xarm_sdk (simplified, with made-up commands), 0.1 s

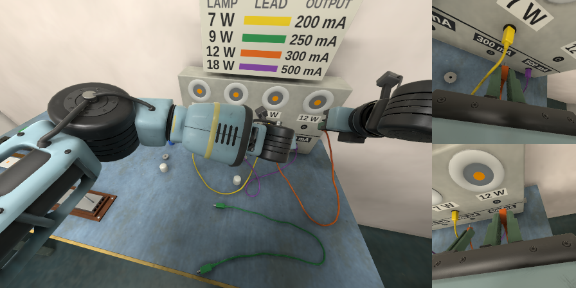R 541 -316 193, 71 -10 -70, -18 -98 -5, 12. L 569 -192 105, 68 -35 -65, -16 -93 33, 12. Base. Head 0 46. Camera 212 0 459, 70 0 -72, 0 -100 0
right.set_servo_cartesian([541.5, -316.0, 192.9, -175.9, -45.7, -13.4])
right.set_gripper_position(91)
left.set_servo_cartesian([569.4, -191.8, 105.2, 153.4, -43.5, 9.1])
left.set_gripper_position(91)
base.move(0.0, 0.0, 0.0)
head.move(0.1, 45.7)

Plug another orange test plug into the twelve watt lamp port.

right.set_servo_cartesian([557.5, -304.0, 152.9, -175.2, -45.6, -14.4])
right.set_gripper_position(0)
left.set_servo_cartesian([586.5, -178.7, 65.2, 152.7, -43.4, 9.1])
left.set_gripper_position(0)
base.move(0.0, 0.1, 0.0)
